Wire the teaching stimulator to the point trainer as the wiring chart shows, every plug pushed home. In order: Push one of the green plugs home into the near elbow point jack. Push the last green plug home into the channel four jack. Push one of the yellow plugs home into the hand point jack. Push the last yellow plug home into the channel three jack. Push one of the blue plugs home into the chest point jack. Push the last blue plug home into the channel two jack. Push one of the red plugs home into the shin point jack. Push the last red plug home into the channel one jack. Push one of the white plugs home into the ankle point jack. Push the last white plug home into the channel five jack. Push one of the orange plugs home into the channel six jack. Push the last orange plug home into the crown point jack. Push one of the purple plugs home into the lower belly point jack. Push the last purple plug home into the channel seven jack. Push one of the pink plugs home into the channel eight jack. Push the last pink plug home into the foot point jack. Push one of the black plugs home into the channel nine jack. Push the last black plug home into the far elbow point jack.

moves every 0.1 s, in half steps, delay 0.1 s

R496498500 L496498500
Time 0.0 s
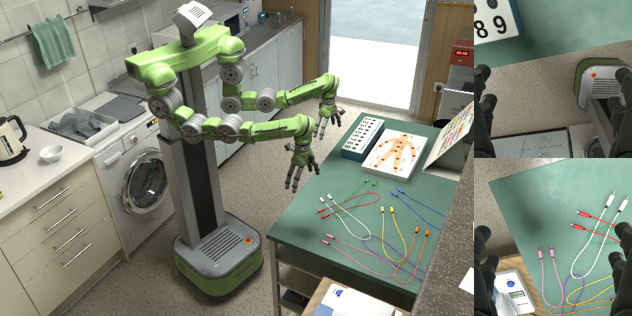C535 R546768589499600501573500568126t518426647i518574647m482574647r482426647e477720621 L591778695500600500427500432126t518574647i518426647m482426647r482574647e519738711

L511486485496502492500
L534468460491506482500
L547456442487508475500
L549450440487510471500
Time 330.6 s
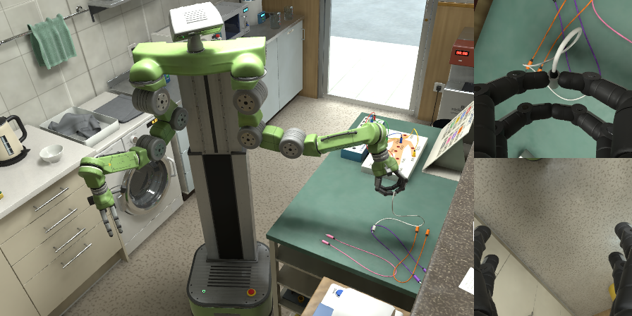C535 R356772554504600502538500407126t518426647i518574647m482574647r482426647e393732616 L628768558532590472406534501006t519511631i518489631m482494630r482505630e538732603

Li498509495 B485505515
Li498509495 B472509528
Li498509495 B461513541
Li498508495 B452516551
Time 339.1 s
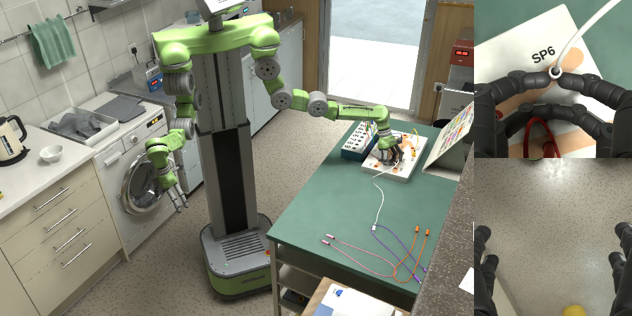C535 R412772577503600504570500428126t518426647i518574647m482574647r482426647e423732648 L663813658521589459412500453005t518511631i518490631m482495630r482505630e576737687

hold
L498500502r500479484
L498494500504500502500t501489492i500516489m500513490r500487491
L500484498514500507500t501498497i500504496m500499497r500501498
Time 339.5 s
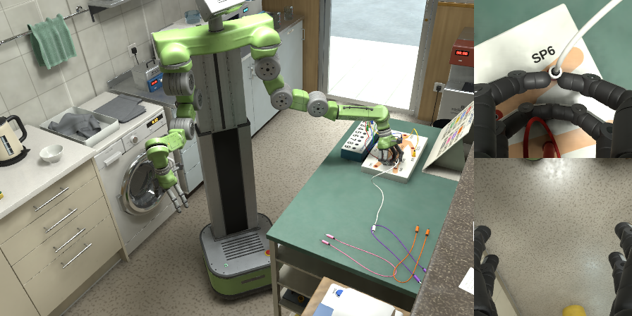C535 R412772577503600504570500428126t518426647i518574647m482574647r482426647e423732648 L663813658520590460412499453005t518511632i518490631m482495630r482505630e576736687

L500474496523500513500t500504500i500495500m500490501r500510501
L500468496529500515500t500505500i500493500m500490501r500511502
L500470496529500515500t500505500r500509502
L498482496518500509500t500502499
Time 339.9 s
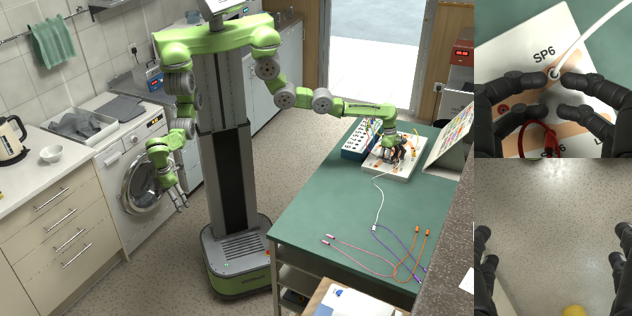C535 R412772577503600504570500428126t518426647i518574647m482574647r482426647e423732648 L663808658510597479412499453015t518516631i518484631m482486630r482514631e582728681

L498490500506500502500i500499500
hold
Lt500495500i500503500m500503500r500497500
L498498502i500505500m500505500r500495500
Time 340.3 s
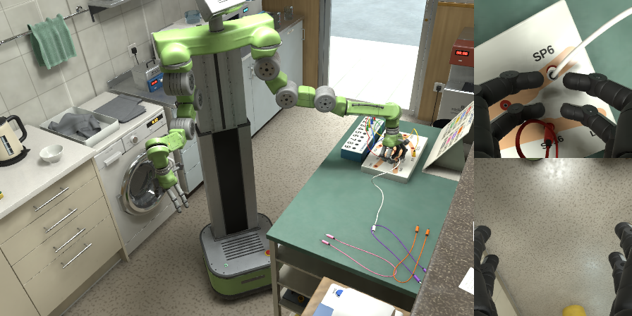C535 R412772577503600503570500428126t518426647i518574647m482574647r482426647e423731648 L663807658509598482412499453015t518515630i518484631m482485631r482516631e583727680

Lt500495501i500505500m500505500r500495500
Lt500500499i500502499m500502499r500498499
Lt500495497i500509495m500509495r500491495
Lt500501499i500502499m500502499r500498499
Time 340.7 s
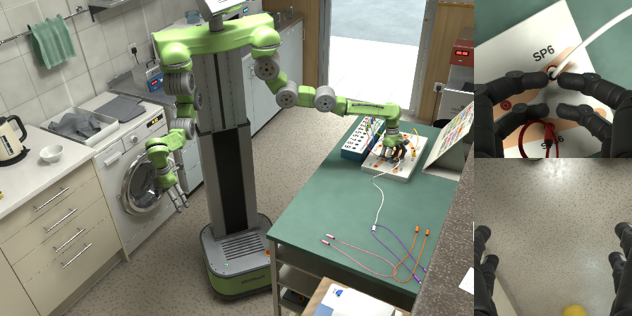C535 R412772577503600504570500428126t518426647i518574647m482574647r482426647e423732648 L663807658509598482412500453002t518510629i518491629m482492628r482508628e583727680

Lt500496498i500507496m500507496r500493496
Lt500496498i500508497m500507497r500493497
L498500502
L496510502i500507497m500505498r500495498
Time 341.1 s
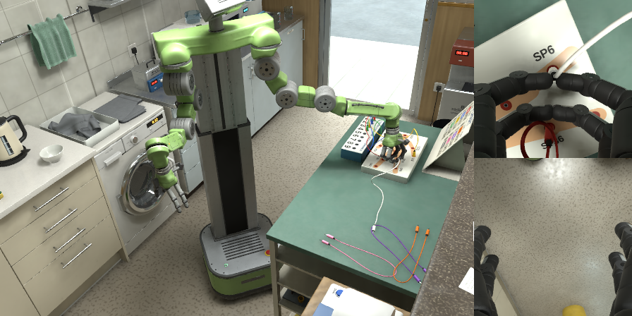C535 R412772577503600503570500428126t518426647i518574647m482574647r482426647e423731648 L664807658509598481412500453002t518510629i518492629m482494628r482506628e583727680

L494524502t500496499i500506498m500504499r500496499
L494532502t500497500i500504499m500502500r500497500
L492538502t500498500i500503499m500501500r500499500
L490536501i500503500
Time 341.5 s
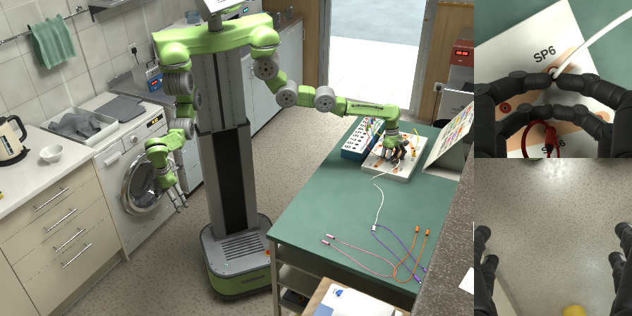C535 R411772577503600503570500428126t518426647i518574647m482574647r482426647e423731648 L664809658511597481412501453003t518510628i518490628m482494629r482506629e584728680

L492532502
Lt500497501i500505500m500503498r500497498
L494524500i500507500m500504498r500495498
Lt500496501i500507499m500505497r500495497
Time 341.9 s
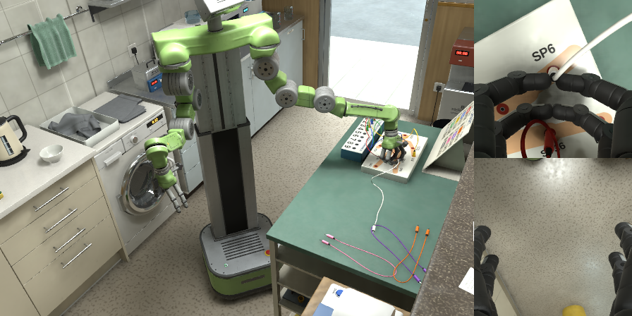C535 R411772577503600503570500428126t518426647i518574647m482574647r482426647e423732648 L663810658511597480412501453003t518510627i518490628m482494629r482506629e583729680

hold
L494518500t500497501m500504498r500496498
L494508500t500501502i500502501m500499500r500502500
L494496500t500505502i500495502m500492501r500508501
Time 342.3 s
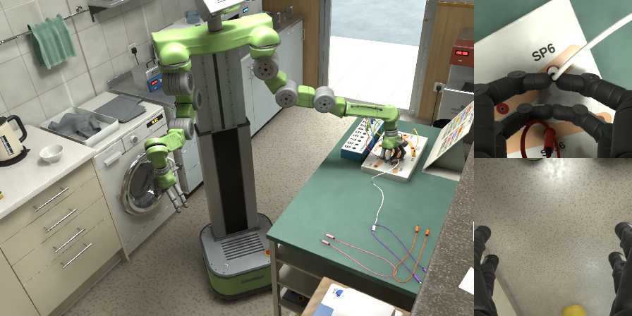C535 R411772577503600503570500428126t518426647i518574647m482574647r482426647e423732648 L663810658510598481412500453003t518509628i518490628m482494629r482506629e583729680

L494486498t500507502i500493502m500489501r500511501
L496472498500496502500t500505502m500492501r500507501
L498458502498490504500t500505501i500493501m500493501r500507501e502490500
L498458504496482508500e504494504
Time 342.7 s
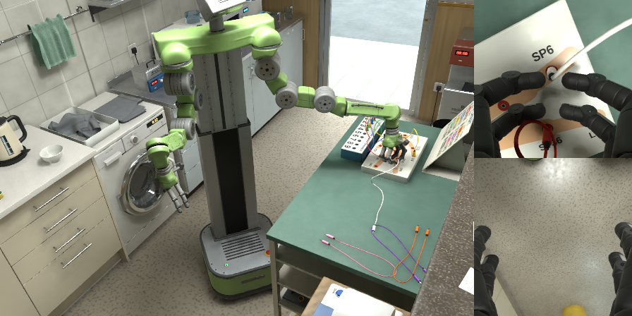C535 R412772577503600504570501428126t518426647i518574647m482574647r482426647e423732648 L663805658509598481413498450017t518516631i518484630m482484630r482516630e582727680

L498466506494474510500t500503500i500497500e506492506
L501472512494470510500i500499500e510486508
L503478516493470512500e511484511
L503484522491470512500e513490515
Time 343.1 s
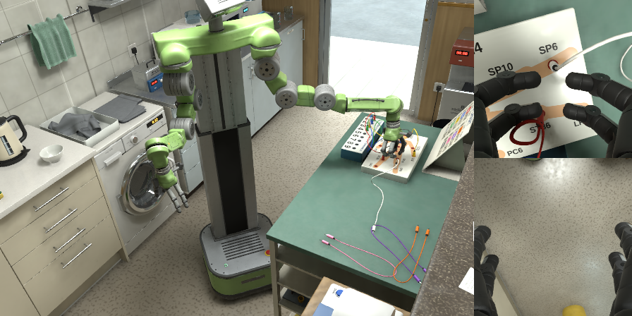C535 R412772577503600504570500428126t518426647i518574647m482574647r482426647e423732648 L663799660506597478427489433022t518519631i518481630m482481631r482519631e584725682

L504486532493470512500e515494519
Re500500500 L508486544493472512500e521488523
Re500496500 L511490559493476512500e525488529
L513492557496482508500e523492527
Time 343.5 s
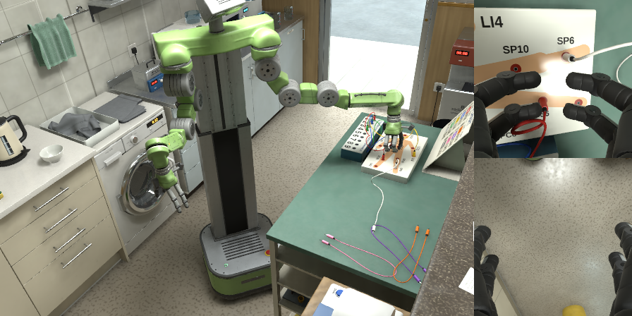C535 R412772577503600504570500428126t518426647i518574647m482574647r482426647e423731648 L666797669502596474444479420022t518519631i518481630m482481631r482519631e588723688

L506496530
hold
L496498500
hold
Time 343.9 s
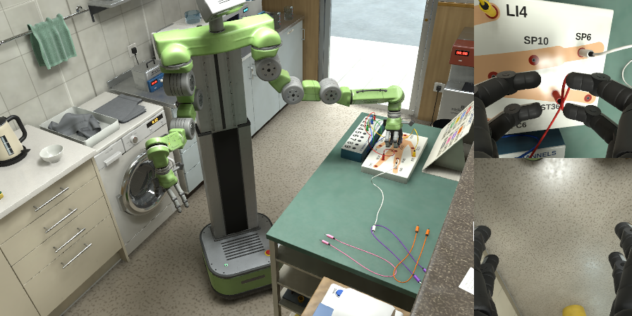C535 R412772577503600504570500428126t518426647i518574647m482574647r482426647e423731648 L667797673501596473447478418022t518519631i518481630m482481631r482519631e589723689

L496496500500506498500
L498492500500520496500
L498490498500532492500
L496488496498536492500
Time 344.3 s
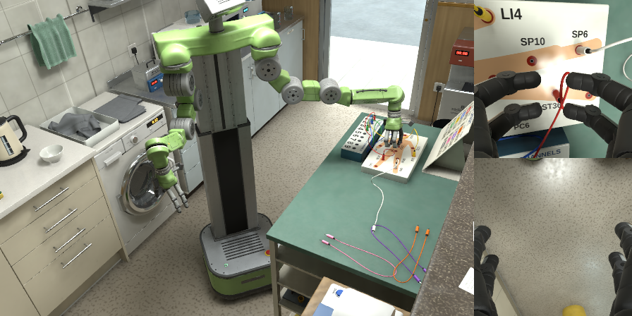C535 R412772577503600503570500428126t518426647i518574647m482574647r482426647e423731648 L667795672501596473436480426022t518519631i518481630m482481631r482519631e590723689

L492488492498536492500
L493488488498536492500
L491488484498536492500
L491484480498536492500
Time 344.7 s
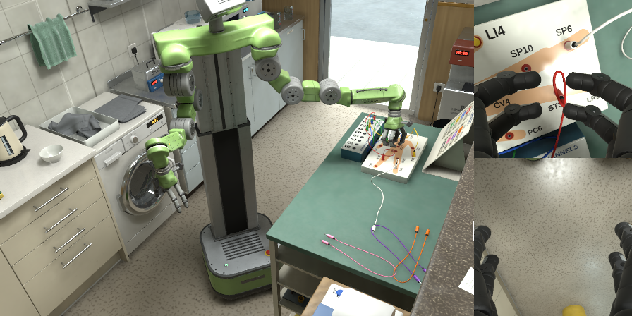C535 R412772577503600504570500428126t518426647i518574647m482574647r482426647e423731648 L666793669499596472417484447022t518519631i518481630m482481631r482519631e589723688

L489484477498536492500
L489482475498536492500
L487484473498536492500
L487482471498536492500
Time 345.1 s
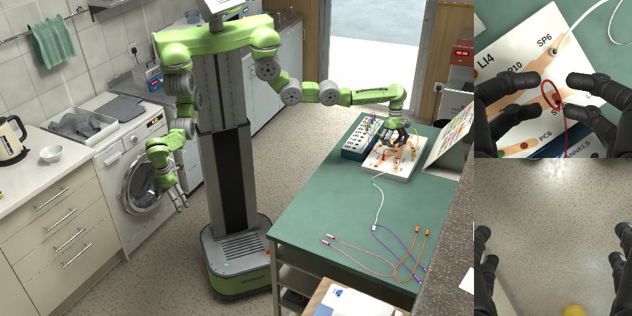C535 R412772577503600504570500428126t518426647i518574647m482574647r482426647e423731648 L664790664498596472405489472022t518519631i518481630m482481631r482519631e588723686

L486482469496534492500
L484480467496534492500
Re500498500 L484480463496536492500e493510484
L484480461497536490500
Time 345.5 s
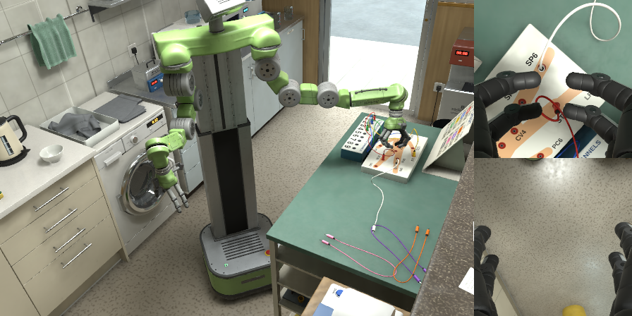C535 R412772577503600504570500428126t518426647i518574647m482574647r482426647e423731648 L660785655496595470400497503022t518519631i518481630m482481631r482519631e586725682

L484482461496536492500
L482480461498536492500
L482476459497536490500
L480480457496536492500
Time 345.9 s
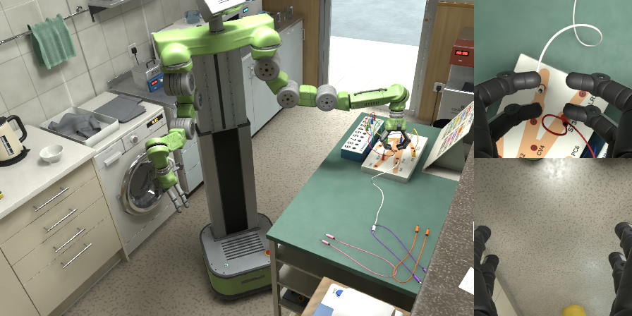C535 R412772577503600504570501428126t518426647i518574647m482574647r482426647e423731648 L657782647495595470404503527022t518519631i518481630m482481631r482519631e584726679

L480480455496534492500
L482478455496534492500
L480480455496536492500
L480478455495536490500
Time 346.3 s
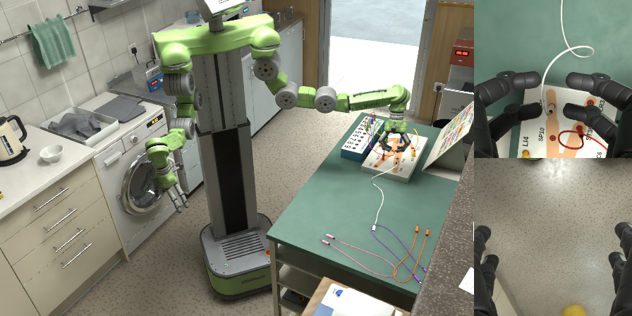C535 R412772577503600504570500428126t518426647i518574647m482574647r482426647e423731648 L653778636493595469415510552022t518519631i518481630m482481631r482519631e583725674

L480478455495534490500
L480478457497536490500
L480480455496536492500
L480480455494534492500
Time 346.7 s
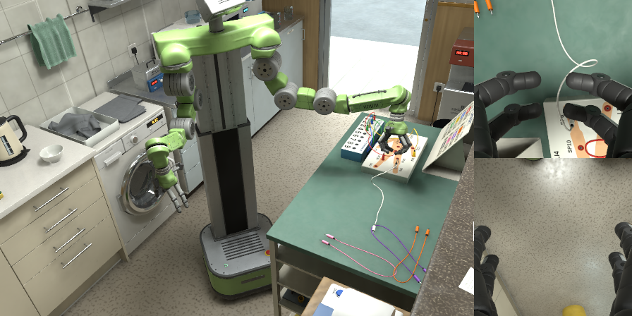C535 R412772577503600503570500428126t518426647i518574647m482574647r482426647e423731648 L649774626491594468433518572022t518519631i518481630m482481631r482519631e582725670

L480480457495534490500
L480478457495536490500
L482480457495536490500
L482482459495536490500
